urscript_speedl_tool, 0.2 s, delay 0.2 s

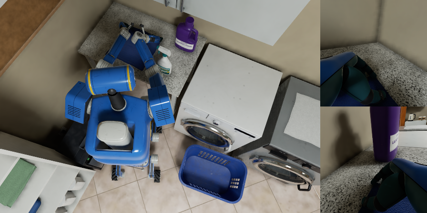R -4 1406 1100, 25 70 67, 94 0 -34, 22, tips 15 21 124, 15 72 125, 6 44 75. L -239 1406 1207, 44 70 56, 79 0 -62, 22, tips 15 -21 125, 15 -72 125, 6 -44 74. Base. Camera 2282, 1 94 35, 100 -1 0

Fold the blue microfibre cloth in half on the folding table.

speedl(in_tool([-0.007, -0.001, 0.008, 0.00, 0.00, 0.00]), a=5) # right
rq_move(196) # right
set_thumb([0.000, 0.000, 0.000]) # right
set_index([0.000, 0.000, 0.000]) # right
set_middle([0.000, 0.000, 0.000]) # right
speedl(in_tool([-0.007, 0.000, 0.008, 0.00, 0.00, 0.00]), a=5) # left
rq_move(196) # left
set_thumb([0.000, 0.000, 0.000]) # left
set_index([0.000, 0.000, 0.000]) # left
set_middle([0.000, 0.000, 0.000]) # left
set_base([0.000, 0.000, 0.00])
